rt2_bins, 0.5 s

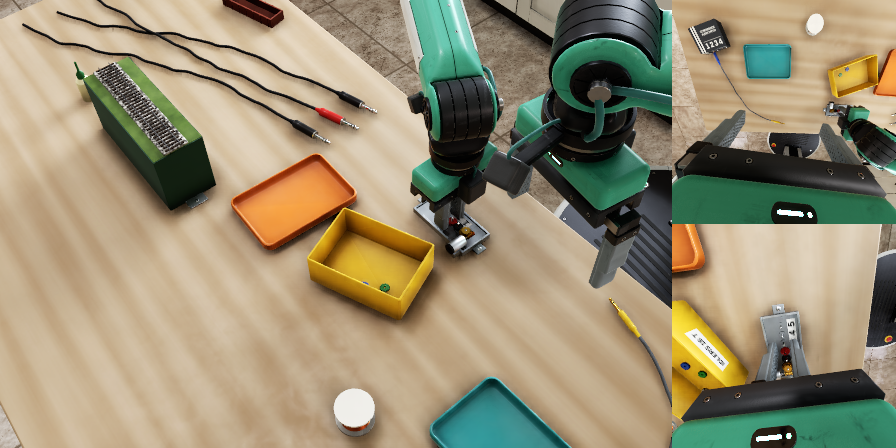R 606 -16 20, 0 -4 -100, -99 -17 1, 19. L 667 233 308, 0 0 -100, 0 -100 0, 110. Camera 1021 541 886, -25 -57 -79, -88 47 -7

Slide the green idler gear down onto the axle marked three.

0 133 130 157 128 129 132 211 128 128 128 128 128 128 0
